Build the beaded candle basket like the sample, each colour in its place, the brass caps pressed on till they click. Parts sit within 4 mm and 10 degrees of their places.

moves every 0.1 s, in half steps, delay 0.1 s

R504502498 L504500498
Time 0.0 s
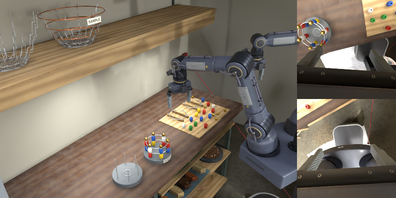C529 R640670589500600500588500548110e720606581 L537685559500600500588500548110e595610505

R504496498 L504494498
R503480496e486484507 L504480498e485488516
R504464498e486466507 L504464498e485470516
R504454498e484454508 L504454498e483460517
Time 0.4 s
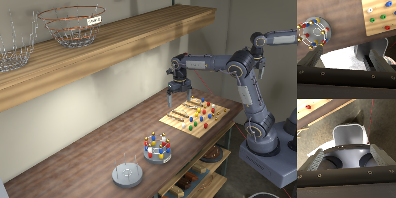C529 R640666589500600500588500548110e720603581 L537681560500600500588500548110e595607505

R504456498e484456508 L504454498e484460517
R504464498e484458508 L504464498e484462518
R504480498e484472508 L502478499e484476518
hold
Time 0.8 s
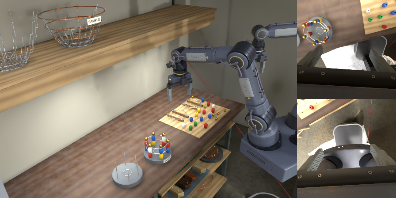C529 R640658589500600500588500548110e720594581 L537673559500600500588500548110e595598505

L504502498
hold
hold
hold
B505500507
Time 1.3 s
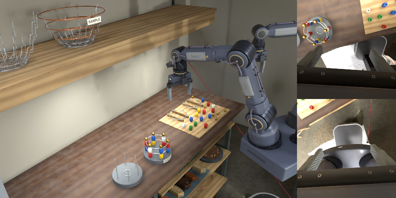C529 R640658589500600500588500548110e720594581 L537673559500600500588500548110e595598505

B517499521
B533499540
B546500556
B551501564
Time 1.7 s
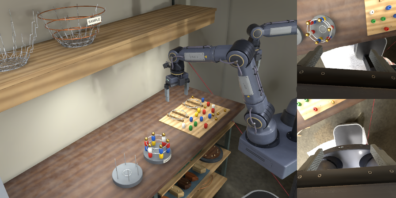C529 R629658595500600500583500556110e708594595 L529673555500600500583500556110e592599507

B550501561
B543500553
B530500538
B514500519
